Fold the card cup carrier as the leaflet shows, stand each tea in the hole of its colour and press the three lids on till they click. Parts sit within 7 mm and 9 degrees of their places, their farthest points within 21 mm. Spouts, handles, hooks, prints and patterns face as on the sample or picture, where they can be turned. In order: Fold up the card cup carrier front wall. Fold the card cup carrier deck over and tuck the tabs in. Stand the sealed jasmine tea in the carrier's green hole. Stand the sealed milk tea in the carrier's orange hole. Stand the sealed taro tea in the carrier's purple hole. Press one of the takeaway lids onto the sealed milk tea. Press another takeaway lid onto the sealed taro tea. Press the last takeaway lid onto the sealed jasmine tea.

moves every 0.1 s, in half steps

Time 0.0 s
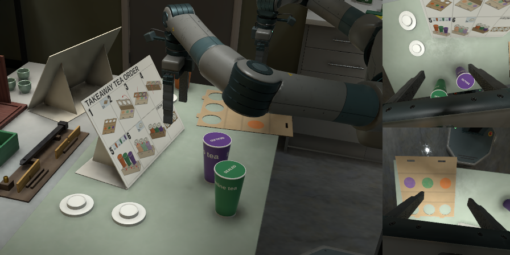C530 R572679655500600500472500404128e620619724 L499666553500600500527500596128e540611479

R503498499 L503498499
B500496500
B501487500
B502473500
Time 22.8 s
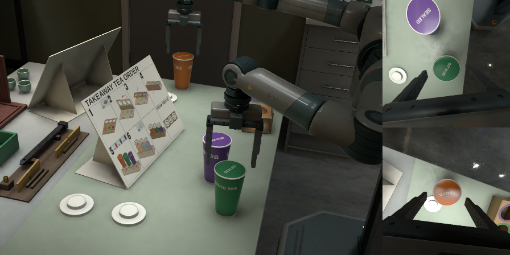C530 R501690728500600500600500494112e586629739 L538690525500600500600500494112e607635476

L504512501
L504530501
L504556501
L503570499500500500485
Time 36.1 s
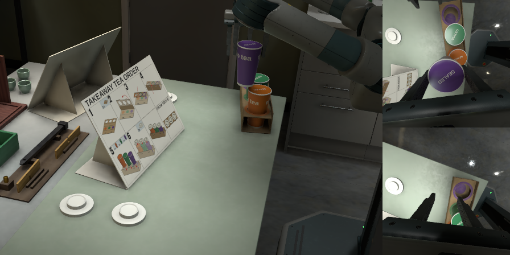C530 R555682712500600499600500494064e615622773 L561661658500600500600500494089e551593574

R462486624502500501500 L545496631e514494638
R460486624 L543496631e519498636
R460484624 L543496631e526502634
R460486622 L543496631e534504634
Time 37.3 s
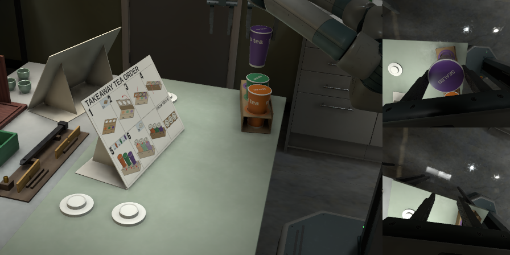C530 R540678758500600500600500494064e622622778 L577664707500600500600500494089e563594623

hold
hold
hold
L500494494
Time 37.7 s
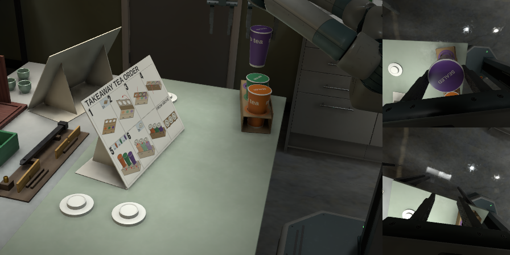C530 R540678759500600500600500494064e622622778 L577664707500600500600500494089e563594623

R502496494 L500494492
L500494492
hold
R501498496
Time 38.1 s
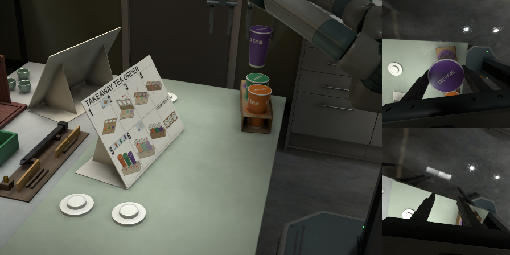C530 R540678758500600500600500494064e622622778 L577663706500600500600500494089e562594622

R501498496
hold
L501500496
L503512497
L503534497
L503562497e487536509
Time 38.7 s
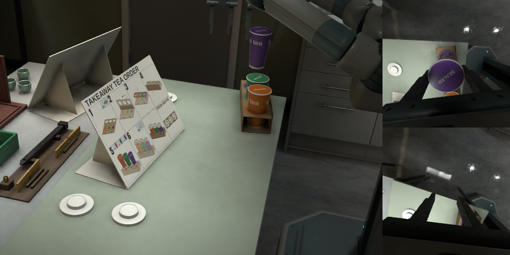C530 R540678758500600500600500494064e622622778 L577665706500600500600500494089e562596622

L503586499e484548512
L503604497e483556514
L503610497e483564514
L503610497e484566512
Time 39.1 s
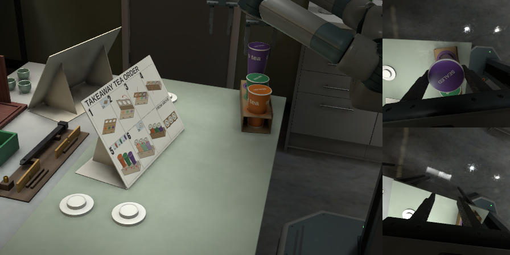C530 R540678758500600500600500494064e622622778 L577683706500600500600500494089e559604624

L501602496e487564515
L503582497e490552512
L503562497e495540511
L503542497
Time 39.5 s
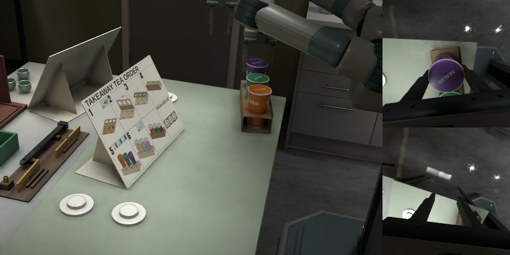C530 R540678758500600500600500494064e622622778 L577700706500600500600500494089e557613626

L501528496
L501514496
L501506498500500500523
hold
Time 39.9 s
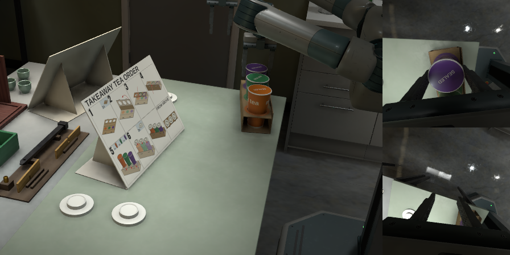C530 R540678758500600500600500494064e622622778 L577704706500600500600500494101e557616626

L501494496
L501478496
L500456494
L496426486
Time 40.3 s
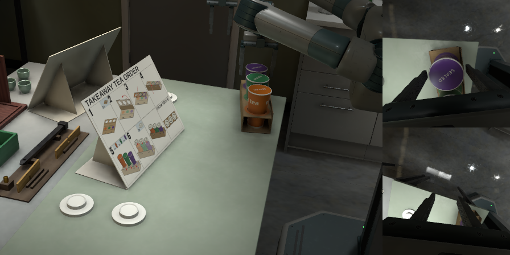C530 R540678758500600500600500494064e622622778 L577701706500600500600500494112e557614626

L489410469500500500492e496450465
L474418435e483450434
L462442407500500500494e471462410
L452468385e463478388
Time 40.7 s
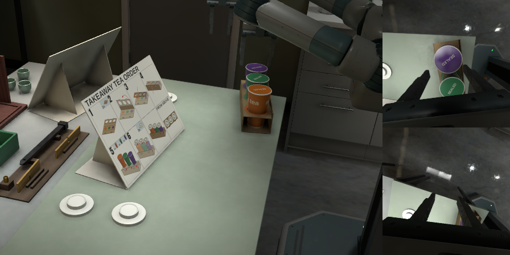C530 R540678758500600500600500494064e622622778 L573688698500600500600500494098e554606616

L447480379500500500493e463488382
L446488377e468496381
L446488377498500499494e473498379
L448488377e480500376
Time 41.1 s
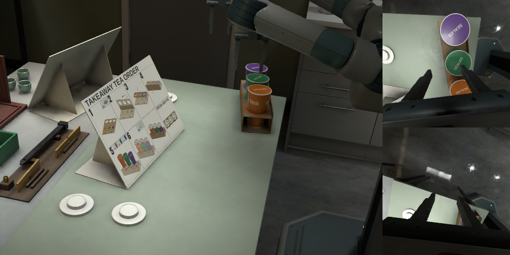C530 R540678758500600500600500494064e622622778 L563685677500600500600500494085e548604594

L447488375498500499493e486502376
L447488375e492506378
L447488375500500500494e497508374
L448488377e503510375
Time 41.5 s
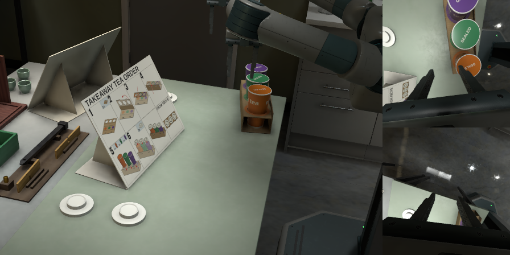C530 R540678758500600500600500494064e622622778 L554684656500600500600500494072e547604572

L448488377500500500494e510510380
L448490377e515512383
L446488377498500499497e521514385
L446488377e524518388
